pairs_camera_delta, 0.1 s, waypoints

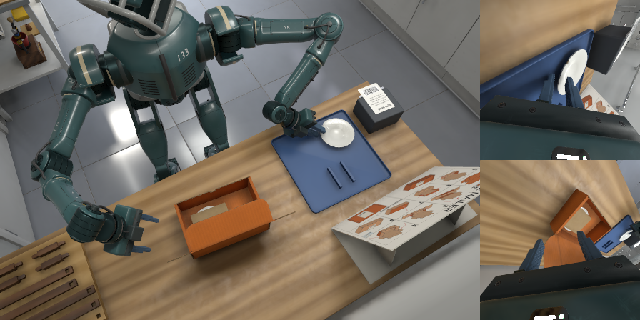R -235 192 948, 42 28 86, 22 -95 20, 65. L 272 -97 1271, 79 26 56, 62 -38 -69, 22. Base. Camera 1121, -3 -46 -89

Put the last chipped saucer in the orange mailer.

R: position x=+0 y=+1 z=+0 | L: position x=+0 y=-1 z=-2 rotation rx=+0.1 ry=-0.3 rz=+0.3 grip=+1 | base forward=+0 left=+0 turn_left=+0.0
